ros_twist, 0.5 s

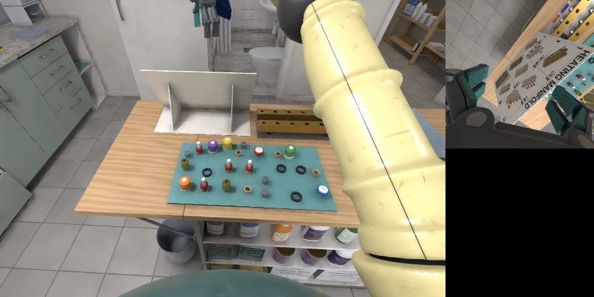R 982 21 363, 0 0 -100, -95 -31 0, 112. Base. Camera 131 -3 627, 70 -3 -72, -4 -100 0

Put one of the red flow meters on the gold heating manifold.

twist: {linear: {x: -0.158, y: -0.058, z: -0.026}, angular: {x: 0.01, y: -0.01, z: -0.70}}
gripper: {position: 0.073}
cmd_vel: {linear: {x: 0.000, y: 0.000}, angular: {z: 0.000}}
